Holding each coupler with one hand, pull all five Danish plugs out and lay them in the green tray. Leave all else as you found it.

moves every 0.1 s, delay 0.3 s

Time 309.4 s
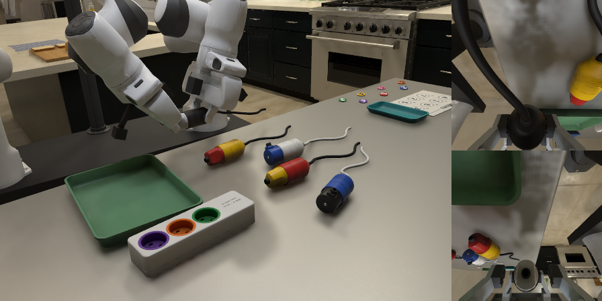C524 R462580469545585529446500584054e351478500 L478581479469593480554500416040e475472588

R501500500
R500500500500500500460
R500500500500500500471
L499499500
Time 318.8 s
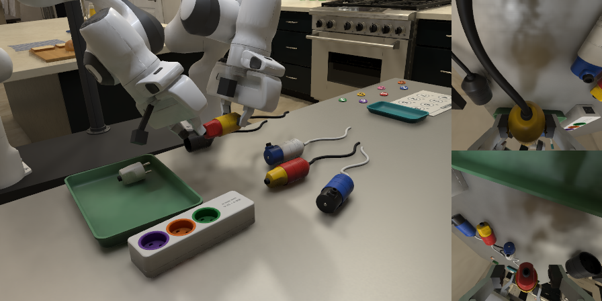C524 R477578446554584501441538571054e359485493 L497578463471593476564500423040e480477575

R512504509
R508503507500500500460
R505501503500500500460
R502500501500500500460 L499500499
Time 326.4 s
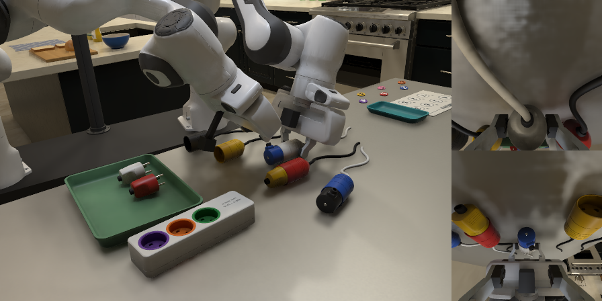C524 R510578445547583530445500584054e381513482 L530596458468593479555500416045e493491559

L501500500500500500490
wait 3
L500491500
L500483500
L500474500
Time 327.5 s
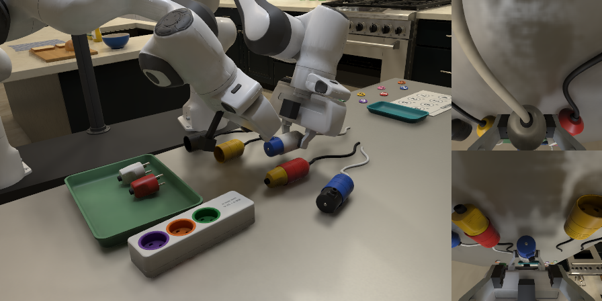C524 R510578445547583530445500584054e381513482 L530590458469593479555500417040e493489561

hold
hold
hold
hold
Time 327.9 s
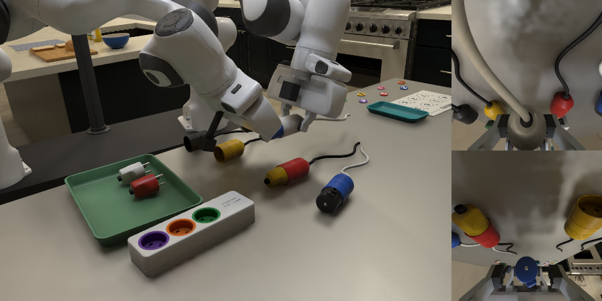C524 R510578445547583530445500584054e381513482 L530581458469593479555500416040e492486564

R506501504
R512503508
R516505512500499500500
R516505511 L500500501
R514504508
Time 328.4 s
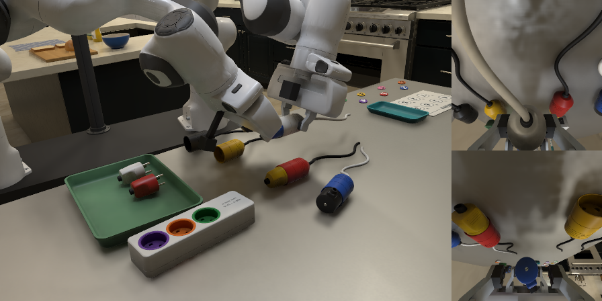C524 R511578445547583530445500584054e382514482 L530581458469593479555500416040e492486564

R509503507501500499460
R505501503501500499460
R502500501500500500460 L500499500
hold
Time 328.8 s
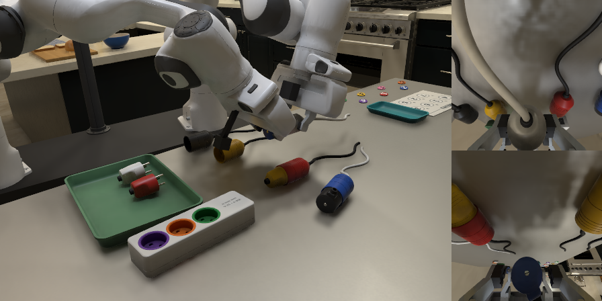C524 R517580450546583531445500583054e386521483 L530581458468593479555500416040e492486564

R500500500500500500460
R500500500500500500490
R500500500500500500490
R500500500500500500490 L500500500
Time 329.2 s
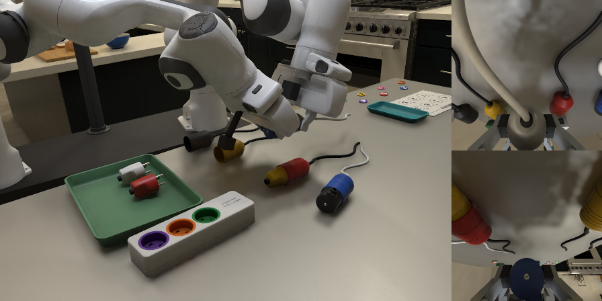C524 R519581451546583531444500583036e387523484 L530581458468593479555500416040e492486564

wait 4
R494500496
R488500492
R484499488
R483500485
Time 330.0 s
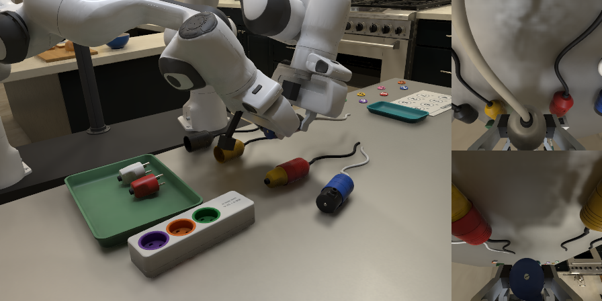C524 R519581451546583531445500583036e387523484 L530581458468593479555500416040e492486564

R481500483
R478500480
R477499478e488483495
R478499478
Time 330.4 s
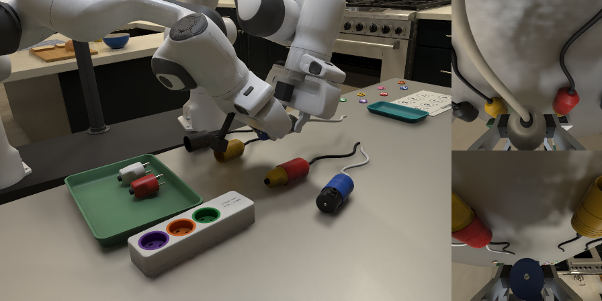C524 R515581450547583531445500583036e384518483 L527581457468592480554500416040e491486564

R490498493
hold
hold
hold
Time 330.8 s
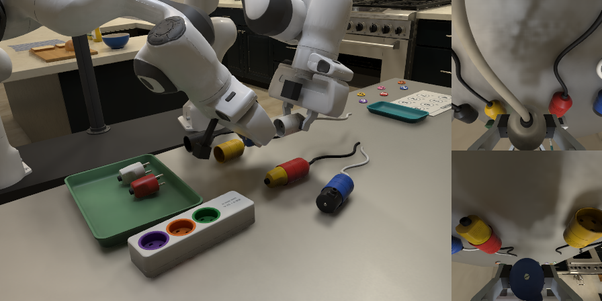C524 R507581443547583532445500583036e380513481 L530581458468592479555500417040e492486564

hold
R493500494 L500502500
R484499488499500501500 L500505500
R475497479498501502500 L500507500
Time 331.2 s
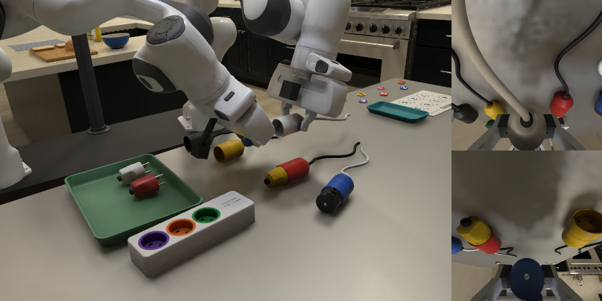C524 R506581443546583531444500583036e380512481 L530581458468593479555500416040e492486564

R469497476498501504500 L500508500
R463498471498501504500 L500509500
R460497468497500504500 L499511500
R458497467497500505500 L500513500
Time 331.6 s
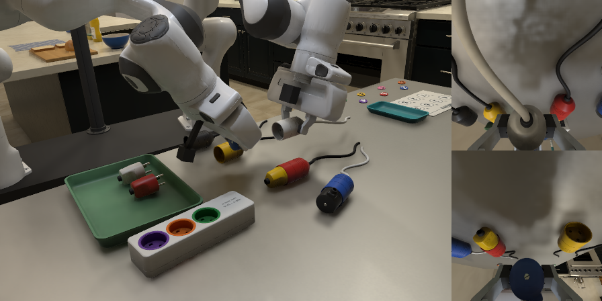C524 R500580438546584530445500584036e376508480 L530583458468593479555500416040e492487564

R458497467498501505500 L500513500
R458497467498501505500 L500512500
R459498467497501505500 L500511500e498504494
R462507470497501505500 L500511500
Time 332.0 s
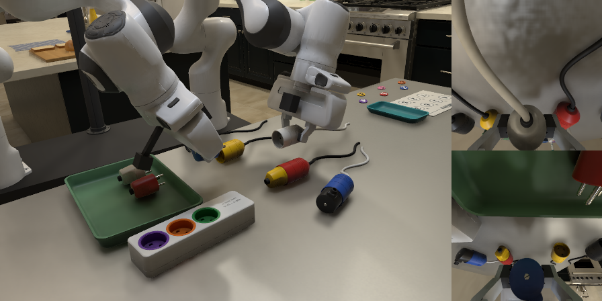C524 R480579423540588525446500584036e369501478 L530588458468593480555500416040e493488562

R467519474497501505500 L500509500
R480529485e503506496 L501507500
R492531494499500502500 L500506500
R499526500 L500504500
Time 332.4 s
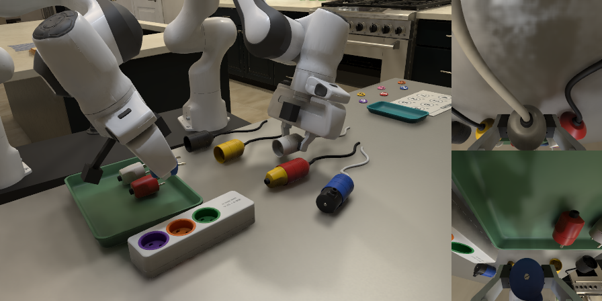C524 R462581409534592521447500585036e362496476 L530593458468593479555500416040e492490560

R500515500499500500518 L500502500500500500522
R501507500 L500501500
R501504500
hold
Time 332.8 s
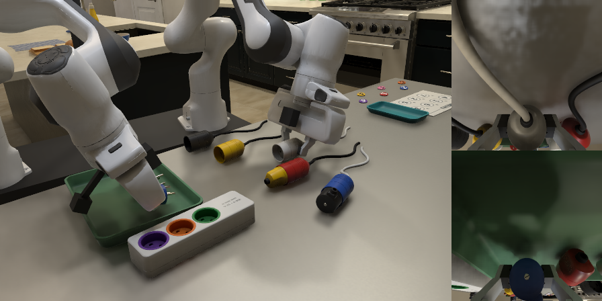C524 R459593407532593520447500585036e364499474 L530595458468593479555500416040e493491559

hold
L500500500
hold
hold
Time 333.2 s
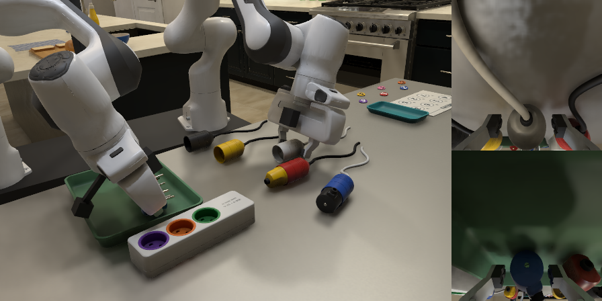C524 R459594407532593520447500585054e364500473 L530596458468593479555500416062e493491558

hold
R499492499 L501495501
R499483500 L502488501
R504473504502501501500 L503481501
R511470510504502502500 L504478497
R523474519505503502500 L505478488500499500500
R532480526506504501500 L505480478
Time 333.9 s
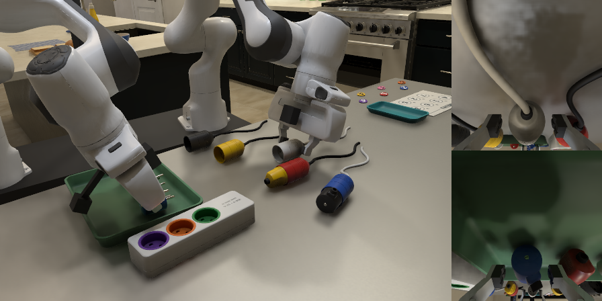C524 R459592407532593520447500585054e363499474 L530594458468593479555500416062e493490560

R537487530507504502500 L503488470500499500500
R537490529507504502500 L502494468500499500500
R534491527506504501500 L501499470
R530492524505503501500 L502500474500499500500
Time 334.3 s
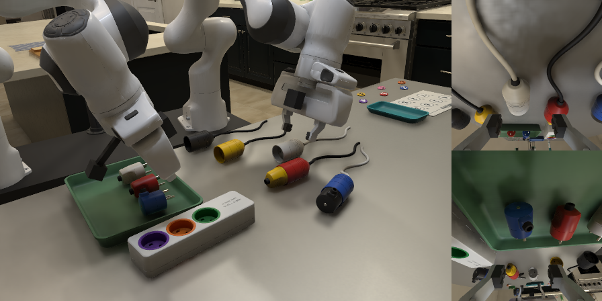C524 R468579414531592525452493587054e365498477 L532584453469593479556500417062e493490560

R523493518504502500500 L502500480
R516496513503502500500 L501500486
R508498507502501500500 L500501493
L500500497
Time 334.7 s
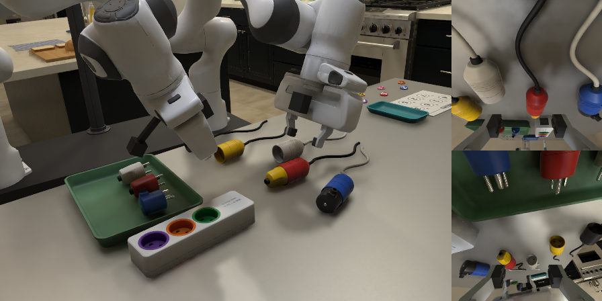C524 R483575426530590531457483589054e371504478 L533582441469593479557501418062e495499552

hold
hold
L498508498
L495517496
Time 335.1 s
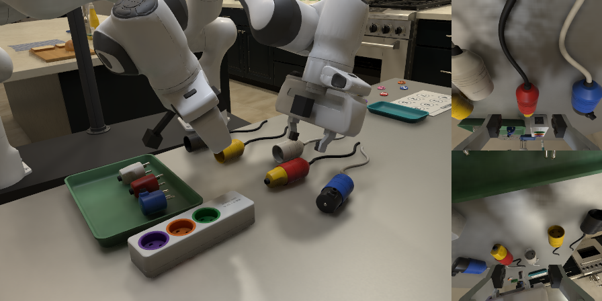C524 R487574429531589534459480589054e373506478 L533582437469593479557501418062e496502550

L491525495500500500500
L491526494
L493521495
L496515497500500500460
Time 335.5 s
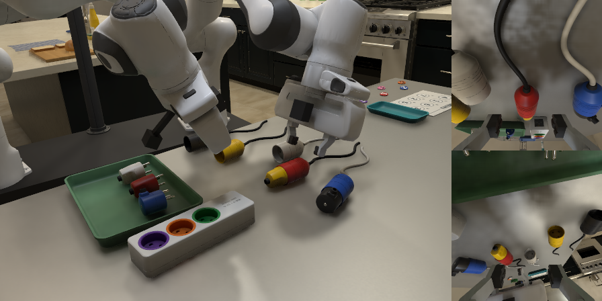C524 R487574429531589534459480589054e373506478 L532586436469593479557500418062e496503549

L498506499500500500460
L499503499500500500460
hold
hold
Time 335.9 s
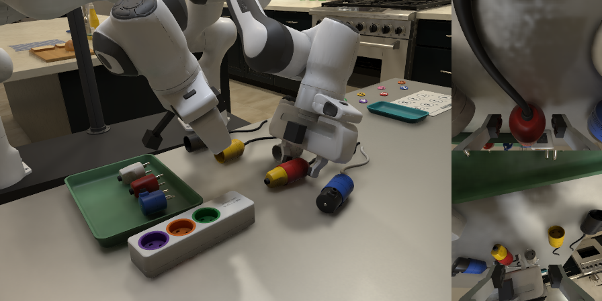C524 R487574429531589534459480589054e373506478 L529595434469593479557500418062e496507546

L500500500500500500460
L500500500500500500490
L500500500500500500490
L500500500500500500490
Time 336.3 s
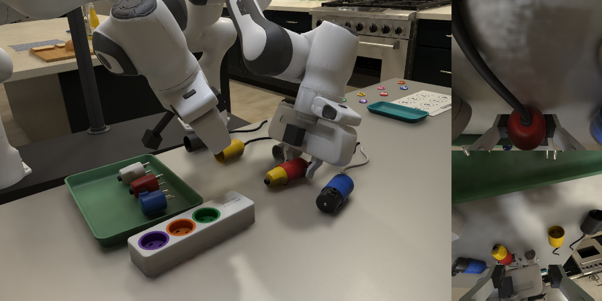C524 R487574429531589534459480589054e373506478 L529596433469593479557500418040e496507545

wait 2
L500492500
L500483500
R500499500 L500471500498502499500
L498467501496504498500e492484509
L489465504494506496500
L477468507493507495500
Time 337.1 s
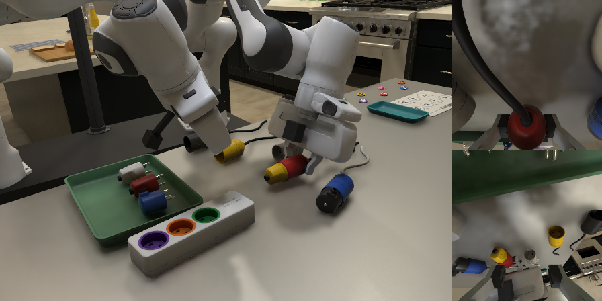C524 R487574429531589534459480589054e373506478 L529592433469593479557500418040e495506546

L469479510493507495500
L468491511494507496500
L473499510496506498500
L482499507497504498500
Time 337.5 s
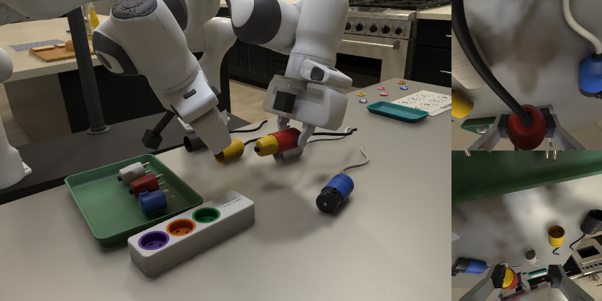C524 R487574429531589534459480589054e373506478 L524578435472592473550490414040e491496553

L490499504
hold
hold
hold
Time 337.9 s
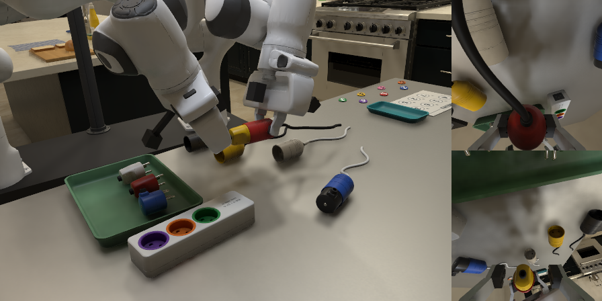C524 R487574429531589534459480589054e373506478 L513576440474591468542481411040e486488560

hold
hold
R506502503
R512504507
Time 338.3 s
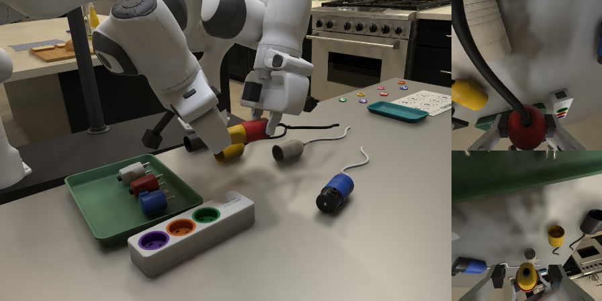C524 R487574429531589534459480589054e373506478 L512576440474591468541481411040e485488560

R516506510
R517504509
R514504507500499499500
R510504506500499499460
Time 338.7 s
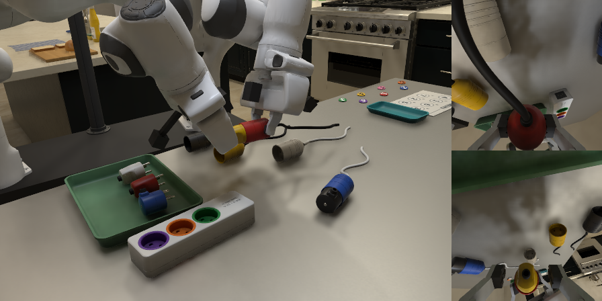C524 R490575431531589534459480589054e375508478 L512576440474591468541481411040e485488560

R505501502500500500460
R502500501500500500460
hold
R500500500
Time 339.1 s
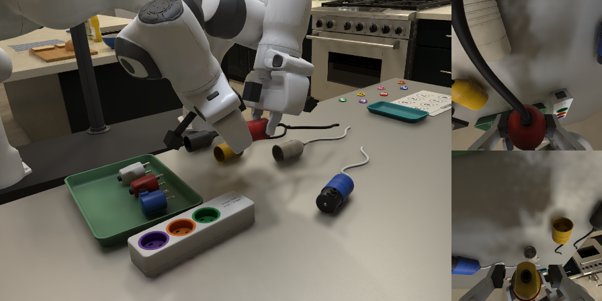C524 R496576434531589534458481588054e378513478 L512576440474591468541481411040e485488560

R500500500500500500463
hold
hold
hold
